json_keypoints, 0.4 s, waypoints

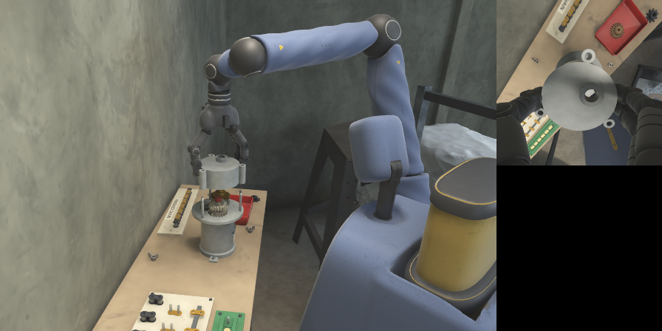R 477 155 276, 0 0 -100, -23 -97 0, 108, tips 0 -67 177, 15 63 179, -15 64 178. Base. Camera -308 811 695, 66 -65 -38, -69 -72 4
{"arm": {"points": [476.6, 155.8, 396.2, 491.4, 217.5, 276.0, 461.9, 93.4, 276.3], "thumb": [0.0, -66.5, 177.1], "index": [15.2, 63.4, 178.6], "middle": [-15.2, 63.6, 178.3]}, "base": [0.0, 0.0, 0.000]}

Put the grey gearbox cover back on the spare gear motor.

{"arm": {"points": [480.1, 155.6, 376.4, 492.2, 209.6, 256.0, 468.0, 99.7, 256.9], "thumb": [0.0, -39.7, 176.2], "index": [15.2, 42.7, 178.6], "middle": [-15.2, 40.9, 178.3]}}
